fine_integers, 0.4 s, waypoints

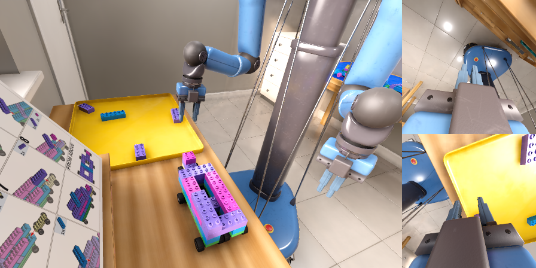R 318 -219 85, 10 1 -100, 86 -51 8, 41. L 292 261 94, 0 0 -100, 0 -100 0, 12. Base. Camera 773 262 472, -61 -55 -57, -70 71 7
31801,-21902,8481,26890,15356,1374,4067,29180,26075,9385,31398,-33,-17,1170,0,0,0

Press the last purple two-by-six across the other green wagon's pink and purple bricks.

26712,-28457,5864,27482,15180,65,4067,29197,26084,9370,31401,-34,-18,1170,11,14,2
